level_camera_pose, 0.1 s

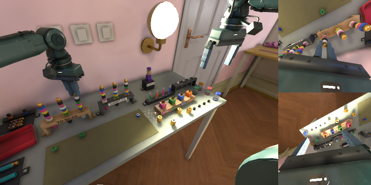R 303 177 436, 0 100 0, -96 0 -30, 110. L -268 286 388, 1 100 1, -99 1 11, 15. Base. Camera 1209, 0 59 81, 100 0 0
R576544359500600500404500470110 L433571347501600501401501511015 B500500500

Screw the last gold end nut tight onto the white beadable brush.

L433572347501600500419500558000
